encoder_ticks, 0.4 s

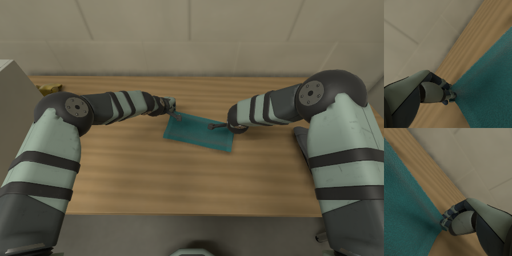R joints 115 4 24 89 33 20 8, 629 -162 52, 16 -5 -99, 96 -22 17, 0, tips 14 38 102, 18 48 106, 3 46 104, -10 42 102. L joints 104 8 35 66 17 7 -32, 696 86 58, 17 -4 -98, -96 22 -18, 0, tips 14 -38 105, 19 -45 106, 3 -41 105, -10 -38 102. Torso joints 709. Base. Head 0 50. Camera 132 0 637, 64 0 -77, 0 -100 0
3358,2089,2320,3059,2425,2279,2139,0,14,38,102,18,48,106,3,46,104,-10,42,102,3231,2138,2451,2796,2237,2131,1684,0,14,-38,105,19,-45,106,3,-41,105,-10,-38,102,709,0,0,2048,2047,2621

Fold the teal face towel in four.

3318,2084,2308,3002,2402,2270,2120,0,19,68,82,16,25,94,4,37,100,-10,42,102,3184,2112,2446,2713,2224,2103,1676,0,19,-77,80,15,-19,93,5,-29,98,-10,-38,102,709,0,0,2048,2047,2619
